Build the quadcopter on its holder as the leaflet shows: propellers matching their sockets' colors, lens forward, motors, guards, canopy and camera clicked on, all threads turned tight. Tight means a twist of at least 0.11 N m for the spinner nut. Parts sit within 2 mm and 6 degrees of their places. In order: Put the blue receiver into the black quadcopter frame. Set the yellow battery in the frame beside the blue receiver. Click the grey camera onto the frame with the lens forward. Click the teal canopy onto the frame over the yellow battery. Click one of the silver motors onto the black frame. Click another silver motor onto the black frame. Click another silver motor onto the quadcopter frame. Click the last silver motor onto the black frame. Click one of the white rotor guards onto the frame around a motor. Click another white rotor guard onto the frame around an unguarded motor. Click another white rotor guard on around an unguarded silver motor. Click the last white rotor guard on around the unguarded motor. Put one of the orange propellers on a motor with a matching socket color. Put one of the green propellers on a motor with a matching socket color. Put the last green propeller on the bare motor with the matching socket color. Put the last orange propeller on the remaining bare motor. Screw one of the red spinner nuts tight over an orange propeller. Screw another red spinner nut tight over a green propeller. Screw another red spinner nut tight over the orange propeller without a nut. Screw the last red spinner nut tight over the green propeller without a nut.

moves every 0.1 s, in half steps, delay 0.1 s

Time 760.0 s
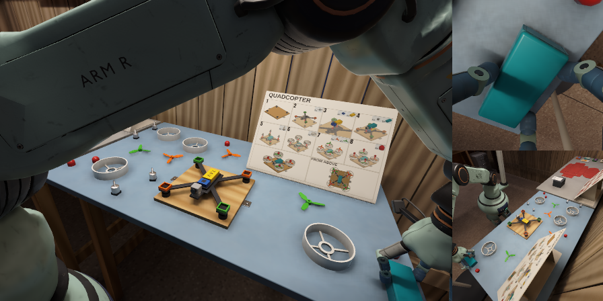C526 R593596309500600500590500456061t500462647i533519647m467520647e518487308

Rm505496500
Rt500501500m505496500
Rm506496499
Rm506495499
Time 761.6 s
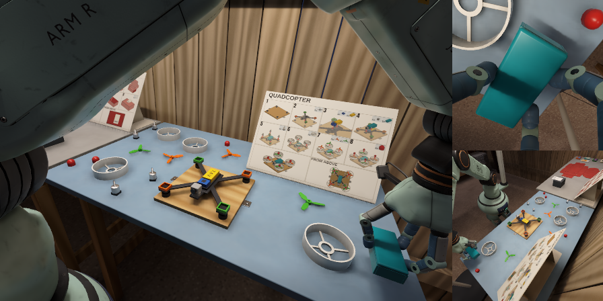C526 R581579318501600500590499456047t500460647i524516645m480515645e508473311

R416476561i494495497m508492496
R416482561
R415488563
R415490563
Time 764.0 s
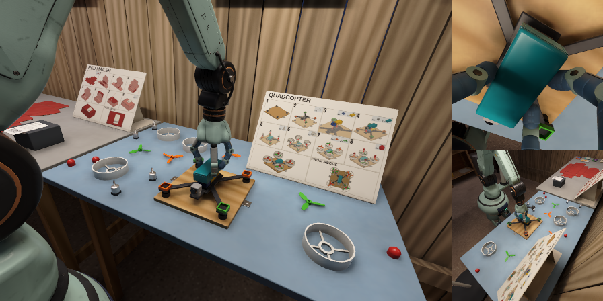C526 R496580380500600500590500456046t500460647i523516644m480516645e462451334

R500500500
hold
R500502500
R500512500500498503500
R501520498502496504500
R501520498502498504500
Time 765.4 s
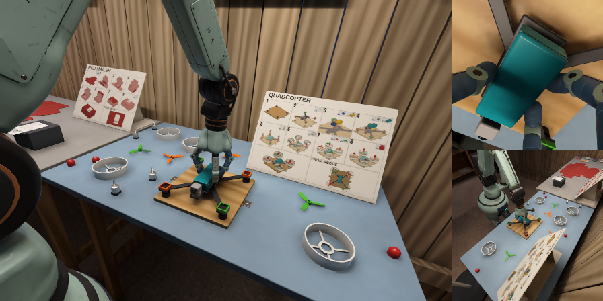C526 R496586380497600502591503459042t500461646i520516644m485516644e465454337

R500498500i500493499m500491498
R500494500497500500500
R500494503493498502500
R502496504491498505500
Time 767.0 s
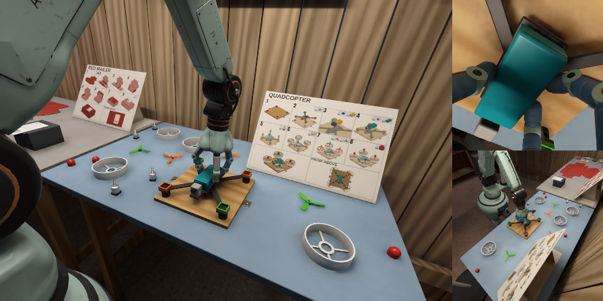C526 R496587381494600497591504459040t500461646i519515643m486515643e467456339

R498520499i487488493m513486491
hold
hold
hold
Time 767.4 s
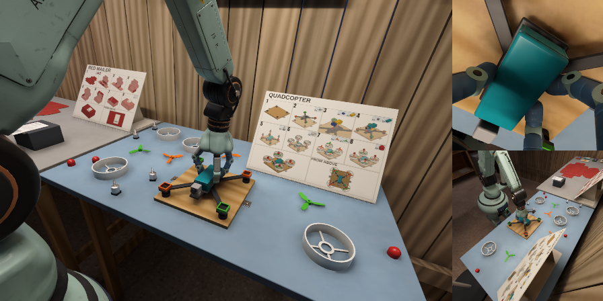C526 R496587381494600498591505459039t500462646i517516642m487516642e467456339

R500512497
R500506497
R500500497
R500498497
R498494499498498499500
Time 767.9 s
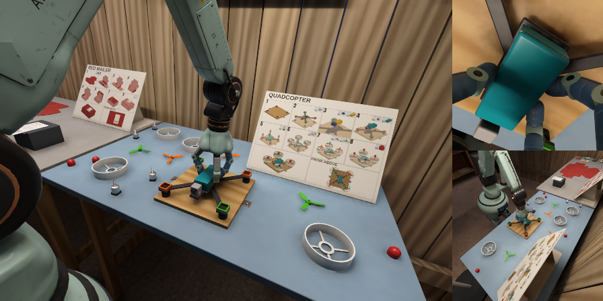C526 R496587381493600498591505459038t500462646i517516642m488516642e467456339

hold
hold
R501498498
hold
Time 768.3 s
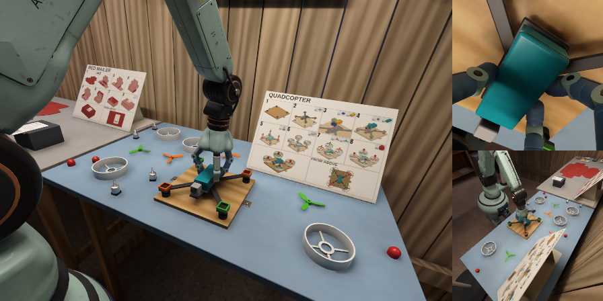C526 R496586381494600497591505459038t500462646i516516642m488516642e467456339

hold
R501502498t500518495i492491495m510490494
R501504498t500506499i497497499m503496499
Rt500499500i501500500m499500500
R498500499t500497500i503501500m497501500
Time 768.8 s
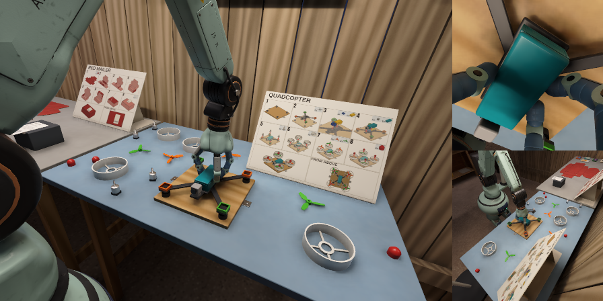C526 R496587381494600497591505459040t500461646i516517643m488517643e467456339

R498490499t500495500i505502500m496502500
R498478499t500490500i517506502m479508502
R500470500t500492500i518505503m477506503
R500470500t500499501i514503503m482503503
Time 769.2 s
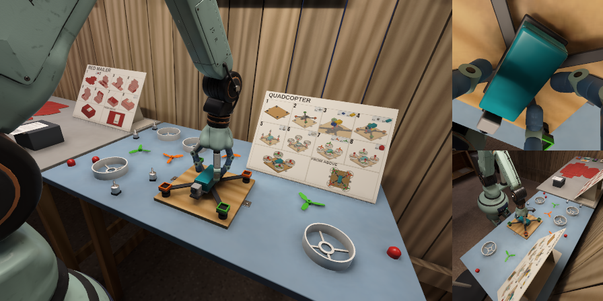C526 R496584381494600497591504460060t500453646i527521644m476521644e466455338

R502476501t500505501
R500488500m497499501
R500496500i502499500m498500500
R500498500
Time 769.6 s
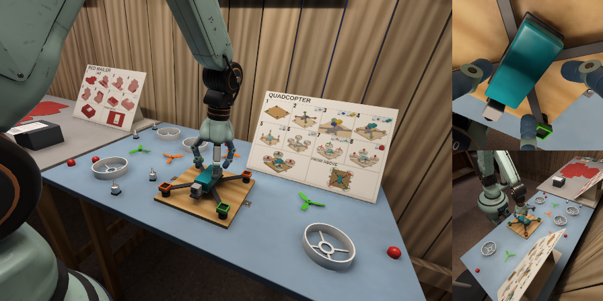C526 R496580381494600497591504460071t500456647i537522646m463522646e464453335

Ri501500500m499500500
hold
R499500502t500506499i495497500m505497500
R490492503t500513499i490494500m510494500
R481486505t500512500i490494500m510494500
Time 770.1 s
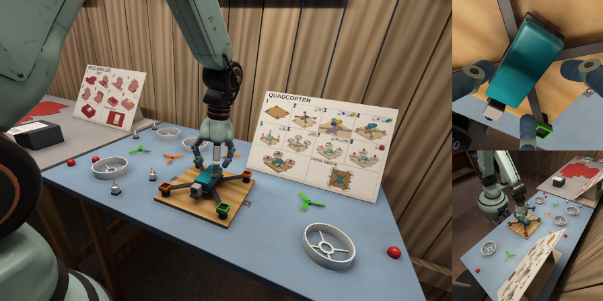C526 R496579381494600497591504460066t500460646i536521646m464521646e464453335

R460486509501500498500t500511500i490494500m510494500
R440492514t500501500i498499500m502498500
R423498520501500498500t500508497i489494496m511493496
R411504522502500497500t500504500i496498500m504498500
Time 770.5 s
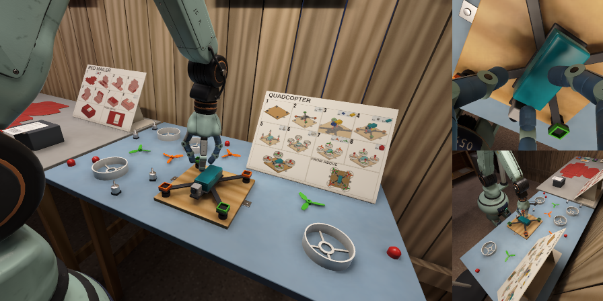C526 R486577383495600497592503460044t500470646i526515646m474515646e459450334

R406506522502500497500t500503501
R405510524501500498500t500500501i499499500m502499500
R407514524501500498500t500511496i486492494m514492494
R414516521501500498500t500504499i495497499m504497499
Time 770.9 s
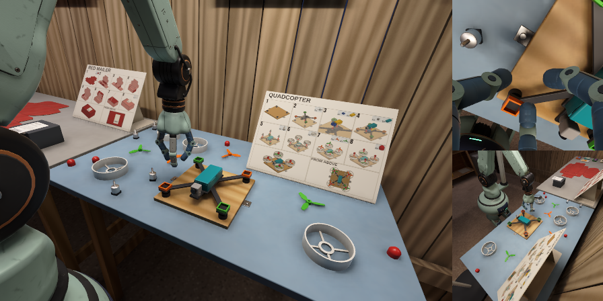C526 R465579389498600498592501460033t500475646i521512645m480512645e452449335

R427516518503500500500t500509497i490494496m509494496
R438518514503500500500t500494503i508504504m492504504
R457522509
R474522507
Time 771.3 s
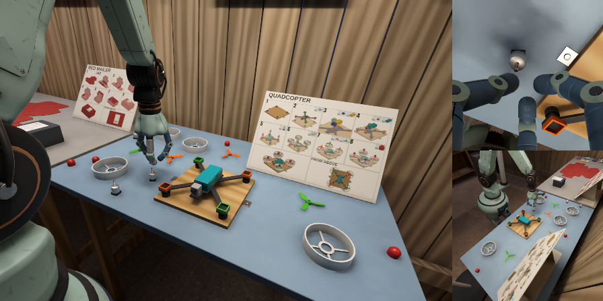C526 R450582392500600500592500460022t500480645i516509644m484509644e447450338

R488514503501500498500
R496508499t500499500i501501500m499501500
hold
hold
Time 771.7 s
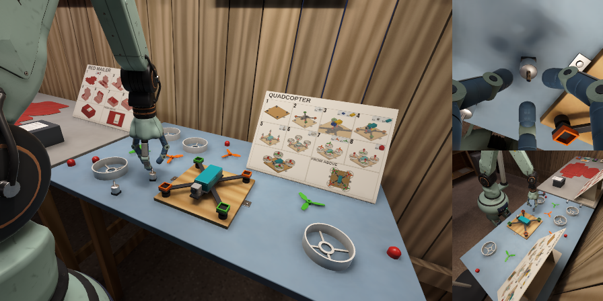C526 R447585393501600500592499460033t500475647i521512647m479512647e446452341

R502500501
hold
R500502500
R500510500
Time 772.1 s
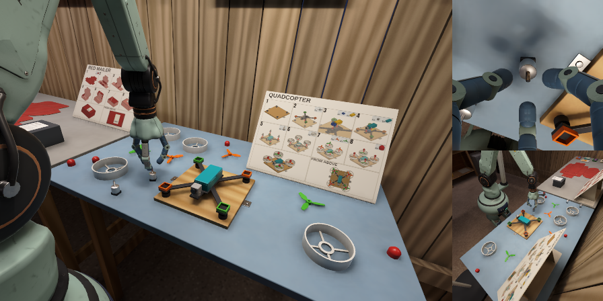C526 R448585393501600500592499460033t500475647i521512646m479512646e446452341

R500520500
R502532501500500503500
R503538500
R500534500
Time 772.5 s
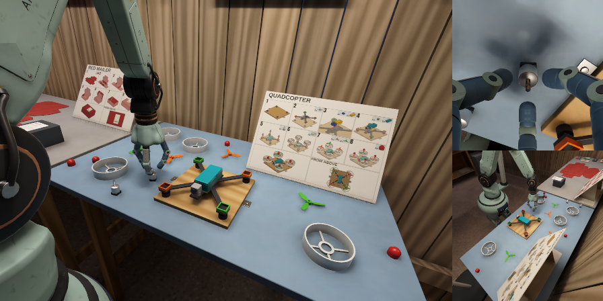C526 R448591393500600500592500460033t500475647i521512646m479512646e446454344

R498524499
R500514500
R500506500
hold
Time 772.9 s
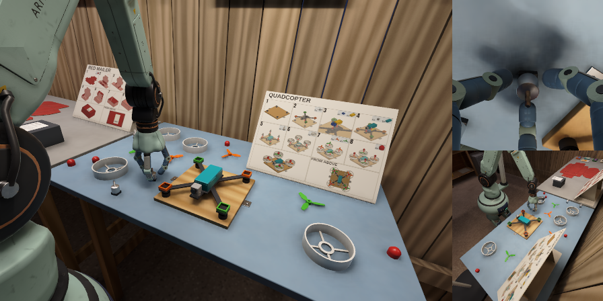C526 R448595393500600500592500460033t500475647i521512646m479512646e447457348

hold
R500500500
hold
Rt500505500i496498500m504498500
hold
Rt500505500i496498500m504498500
Rt500505500i496498500m504498500
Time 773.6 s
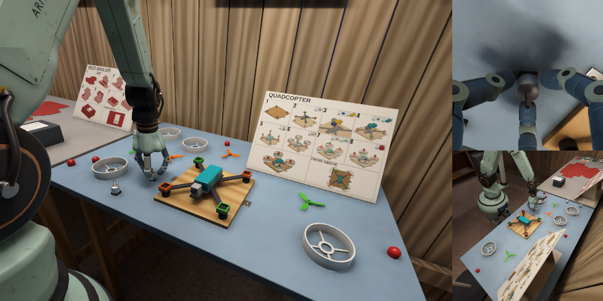C526 R448595393500600500592500460027t500479647i519511647m481511646e447457349

Rt500505500i496498500m504498500
Rt500505500i496498500m504498500
Rt500501500i499500500m501500500
Rt500507496i491495495m509495495
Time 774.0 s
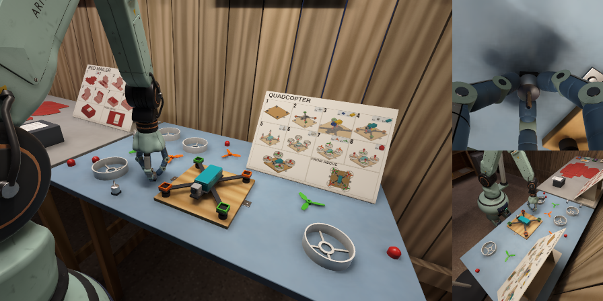C526 R448595393500600500592500460019t500484647i516509647m484509647e447457349

Rt500514493i483490490m517490490
Rt500518490i478487485m522487485
R500498500
R500486500
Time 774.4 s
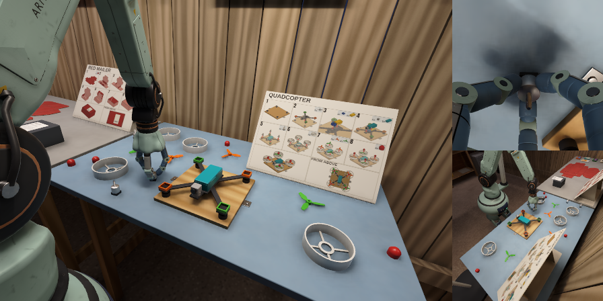C526 R448595393500600500592500460016t500485646i514508646m486509646e447457349

R501470498500502500500m521487487
R505450494500506500500i479488487
R510434487500508500500
R522436469500512500500
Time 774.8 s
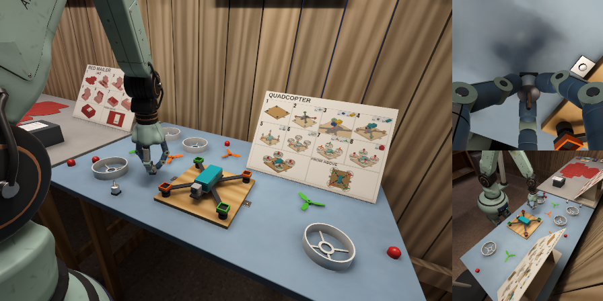C526 R448587392500600500590501457016t500485646i514508646m486508646e446454344

R537450453498516499500
R554470438498516499500
R567486431500518500500
R580494431500520500500
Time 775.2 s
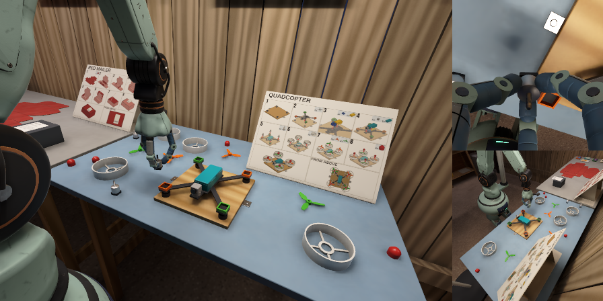C526 R458578381500600501585501447016t500485646i514508646m486508646e448446330

R587496436498520499500
R589496443498518499500
R593496444498518499500
R595496448498520499500
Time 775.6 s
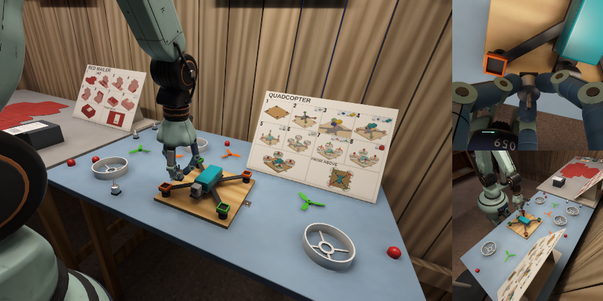C526 R476577367499600501576501435016t500485646i514508646m486508646e451443322

R594498449497520498500
R586502453497518498500
R576508458498514499500
R560514469498512499500
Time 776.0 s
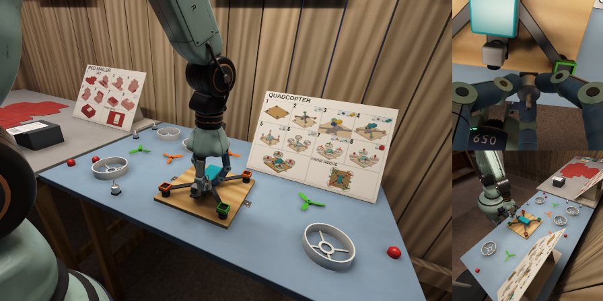C526 R496576356499600501566501425016t500485646i514508646m486508646e456444320

R545518479498510499500
R526518487
R512516494500502497500
R504510498500502497500
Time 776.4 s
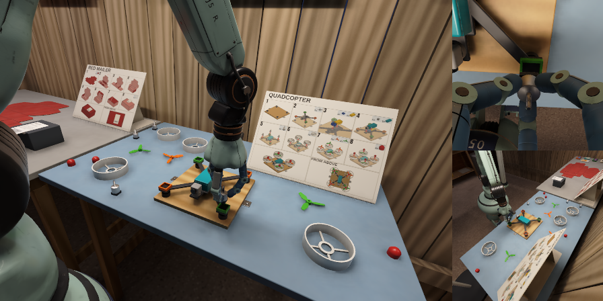C526 R504580352499600500562501422016t500485646i514508646m486508646e462446322

R500504500
R500502500
hold
hold
hold
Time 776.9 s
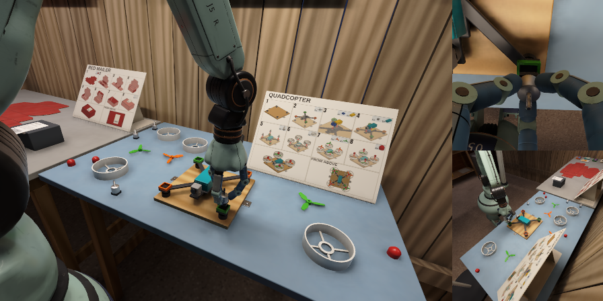C526 R504581352500600500561500421016t500485646i514508646m486508646e463447323

R500506503500504500500
R500512503499506502500
R500510503
R502506501500502500500
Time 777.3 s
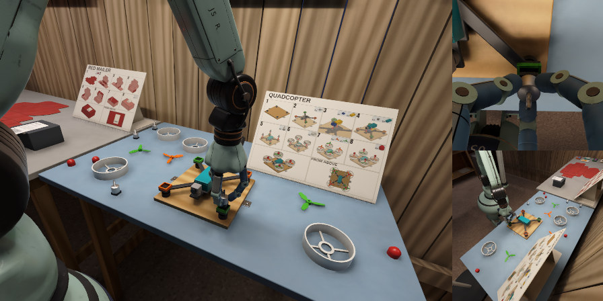C526 R504583352499600499559500420016t500485646i514508646m486508646e464447324

R500506500
R500508500
R500508500
R500508500
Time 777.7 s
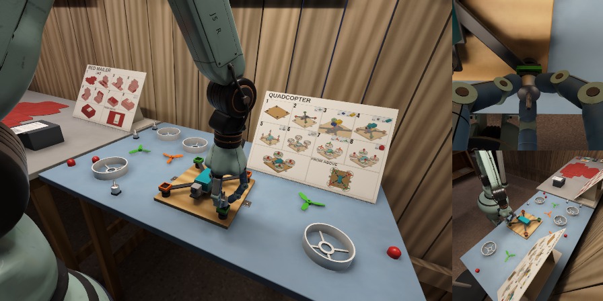C526 R504584352500600500559500419016t500485646i514508646m486508646e465448325

R500506500
hold
hold
hold
R500506500t500519489i476487484m524486484
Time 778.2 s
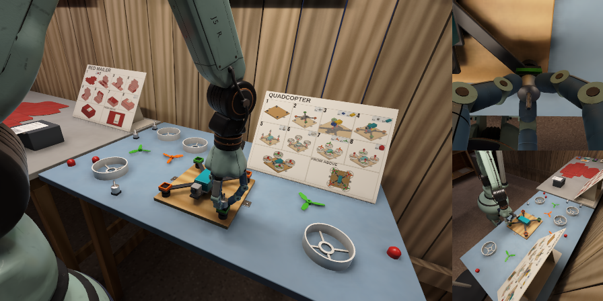C526 R504585352500600500559500419016t500485646i514508646m486508646e466449326

R500512500i475487484m524486483
R500514500
R500516500
R500518500
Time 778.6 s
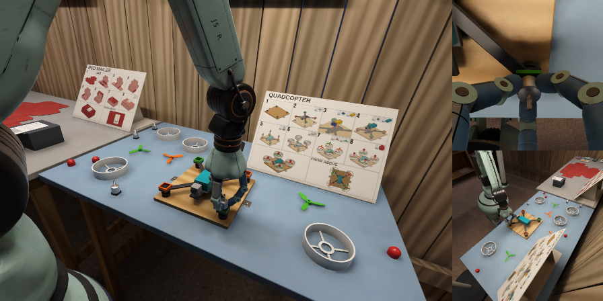C526 R504586352500600500559500419015t500486645i514509645m486509645e467449326

R500518500i476485484
R500518500
hold
R500516500
R500514500
R500508500
R500502500
R500498500
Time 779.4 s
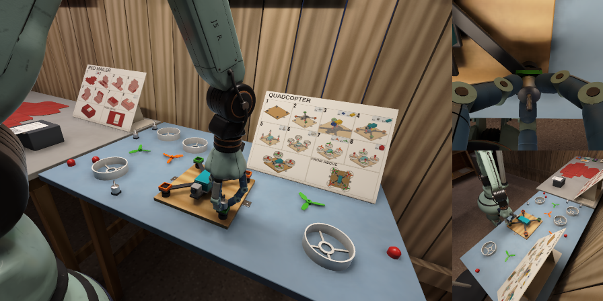C526 R504586352500600500559500419015t500486645i514508645m486508645e467449326

R500494500
R500494500
R500494500
hold
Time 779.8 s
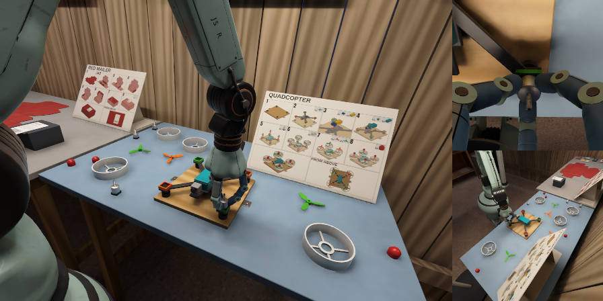C526 R504586352500600500559500419015t500486645i514508646m486508645e466449326

hold
hold
R500504500t500510495i487492493m513492493
R500506500t500499500i499500500m501500500
Rt500498500i502501500m498501500
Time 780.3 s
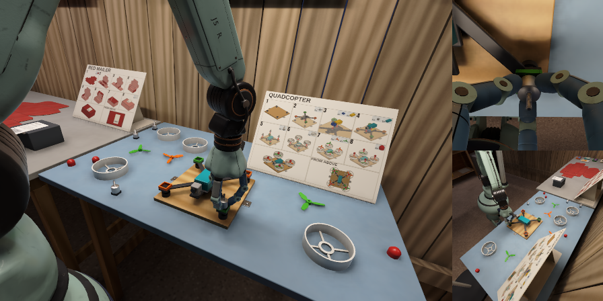C526 R504586352500600500559500419016t500485646i514508646m486508646e466449326

R500496500t500496500i503502500m497502500
R500484500t500493500i506503500m494503500
R500470500t500493500i506503500m494503500
R494454501i504502500m497502500
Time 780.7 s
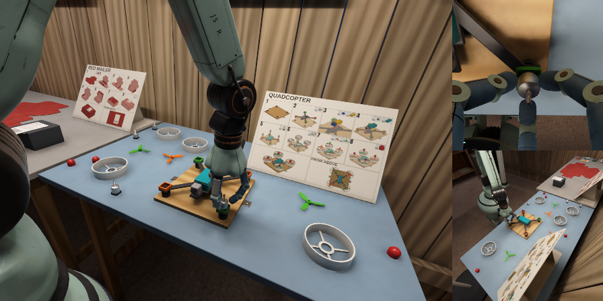C526 R504584352500600500559500419028t500479646i519511646m481511646e466448325

R488444503m499501501
R463456509499498502500t500499501
R436472516499496502500
R415486524500494500500
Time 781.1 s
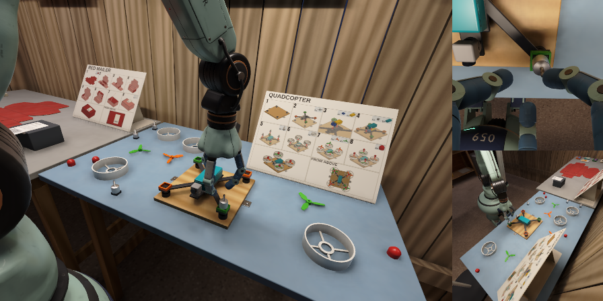C526 R498574354499600499560500420034t500475646i522512646m479513647e458444319

R401494529502494501500
R394502528502494501500
R394508528502494501500
R392510530500494503500
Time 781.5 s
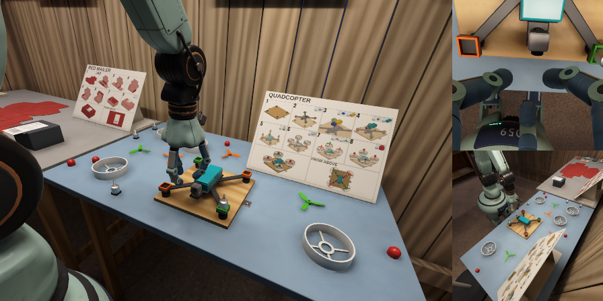C526 R477573360501600500563499423034t500475647i522512646m479513647e449441315

R394510528500494503500
R394514528500492503500
R395516529502492501500
R395518529502494501500
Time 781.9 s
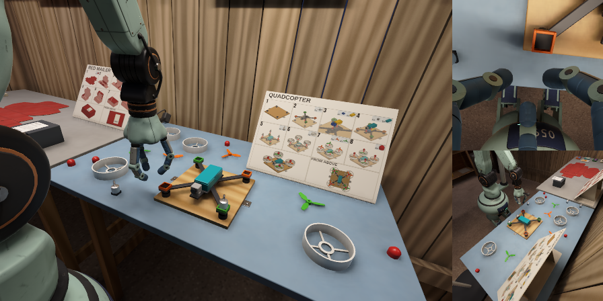C526 R454575366501600499567499426034t500475647i522512646m479513647e446441316

R396520528500494503500
R412524524500494503500
R427526521500496503500
R445528515502496504500
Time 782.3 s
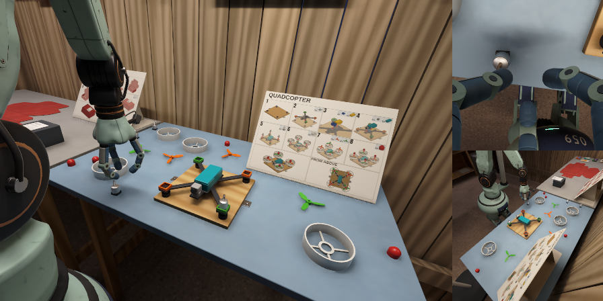C526 R433580372501600500571499429034t500475647i522512646m479513647e442443324

R464526510
R483520505
R496510502
R500504500
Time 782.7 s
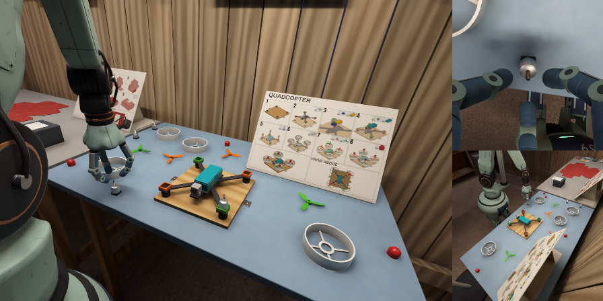C526 R427585374500600500572500430034t500475647i522512646m479513647e439446331

hold
hold
R500512500
R501522498
R501532498
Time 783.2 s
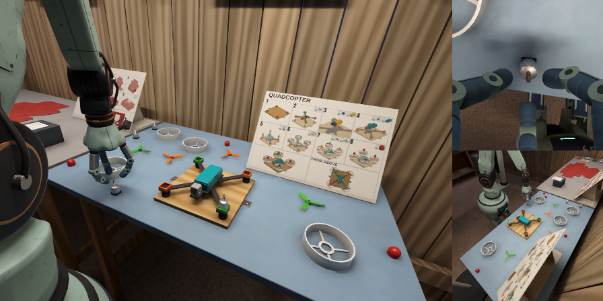C526 R427586374500600500572500430034t500475647i522512646m479513647e439447333

R500538500
R499534502
R499526502
R500514500
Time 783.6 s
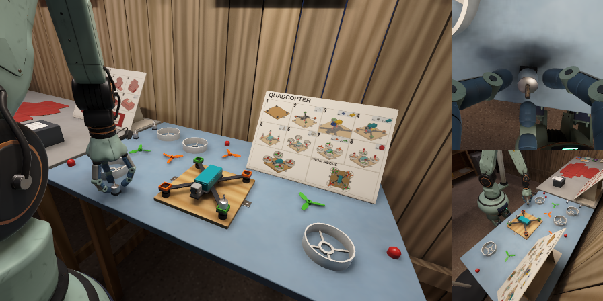C526 R427593373500600500572500430034t500475647i522512646m479513647e438450340

R500506500
hold
hold
hold
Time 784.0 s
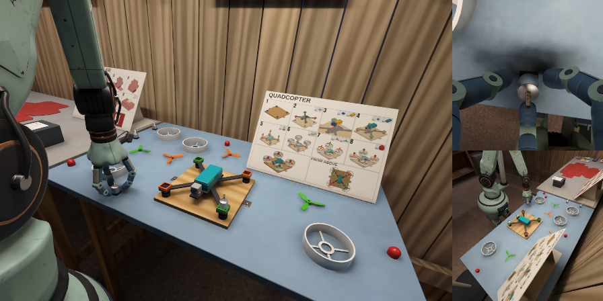C526 R427595373500600500572500430034t500475647i522512646m479513647e438452342

Rt500506500i497498501m505497500
hold
Rt500506500i496498501m505497500
Rt500506500i495497500m505497500
Rt500506500i494497500m505497500
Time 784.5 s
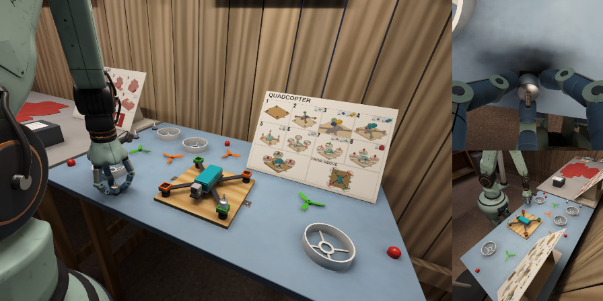C526 R427595373500600500572500430023t500482647i519511647m484510647e438452342

Rt500506499i494497499m505497499
Rt500504498i495497498m505497498
Rt500511494i487492492m514492492
Rt500517491i479488487m521487486
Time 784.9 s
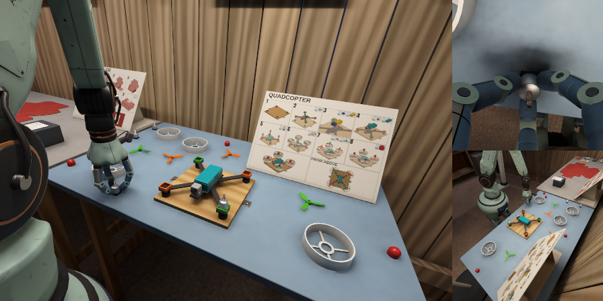C526 R427595373500600500572500430018t500484647i516509648m485509648e438452342

Rt500514493i483490490m517489489
R500494500
R501480498
R507464498498500499500
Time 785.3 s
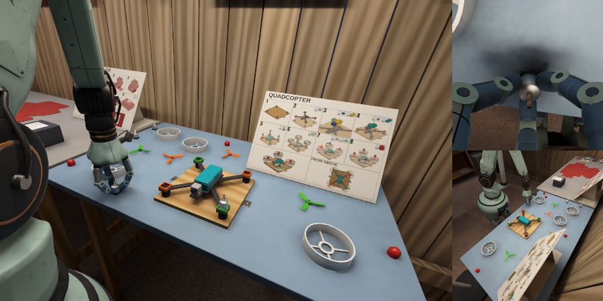C526 R427594373500600500572500430016t500485647i515508647m486508647e438451341

R517450498
R538446500500504500500
R565452498500506500500i482490490m518490490
R585466496500508500500
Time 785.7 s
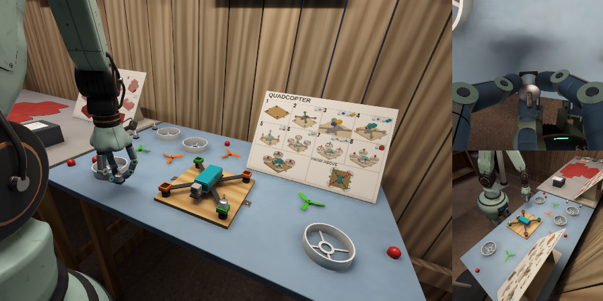C526 R433583373500600500570500429016t500485647i515508647m486508646e441446331

R593482495498508499500t500516492i480489488m520489488
R592490496498506499500t500517491i478488486m522488486
R582496496500506497500t500518490i477487485m523487485
R568500495500504497500
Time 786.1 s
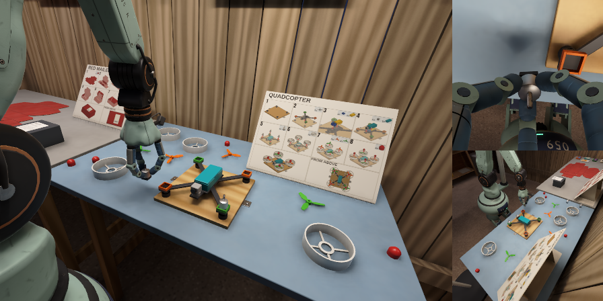C526 R453579372499600500566501425016t500486646i515508647m486508646e446444325

R551502497500504497500
R537504499
R523506500t500515492i480489487m520489487
R511506499t500512494i483491490m517491490
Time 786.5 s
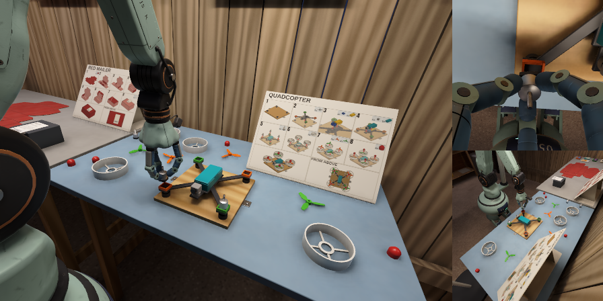C526 R463580372500600500565500424015t500486646i515508647m486508646e449444325

R506504499
hold
hold
hold
R498502499500504500500
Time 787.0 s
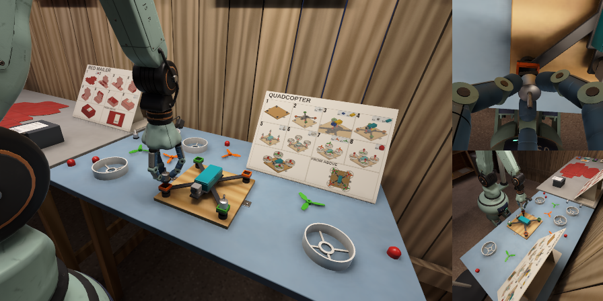C526 R464581372501600500565500424016t500486646i515508647m486508646e450445326

R497506498500508500500
R497508498499512502500
R497508500499514502500
R500506500500514500500
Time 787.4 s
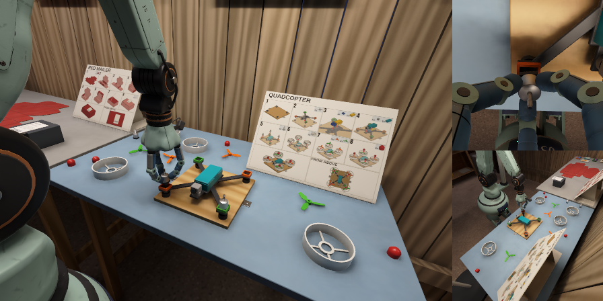C526 R463582371500600500560500420016t500486646i515508647m486508646e450445327

R500504500500510500500
R500504500500506500500
R500504500500504500500
R500504500
